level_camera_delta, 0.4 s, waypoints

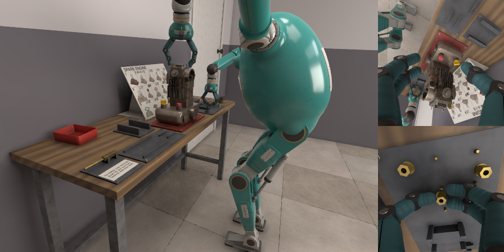R 155 369 1497, 0 100 0, 85 0 -52, 15, tips 0 -16 130, 12 15 131, -12 15 131. L -32 61 930, 0 97 26, -100 0 0, 63, tips 0 41 145, 12 -39 147, -12 -39 147. Base. Camera 1063, 1 33 94, 100 -4 0

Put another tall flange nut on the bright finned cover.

R500499500499499500489t500503500i500492500m500495500 L500500500500500500501t500500500i500499500m500500500 B500500500
